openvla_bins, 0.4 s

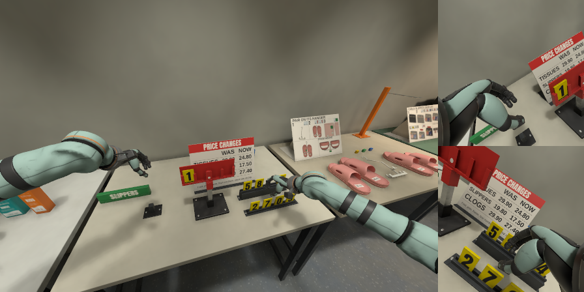R 226 198 645, -29 76 58, -26 -65 72, 22, tips 13 22 105, 20 57 105, 6 57 105. L -247 82 495, 31 73 61, 25 56 -79, 26, tips 13 -20 105, 20 -59 105, 5 -58 105. Base. Camera 628, 0 -86 -52

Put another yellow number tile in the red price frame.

130 159 147 130 129 130 72 128 128 128 128 128 128 128 128 128 128 128 128 128 128 128 82 128 128 128 128 128 128 128 128 128 128 128 128
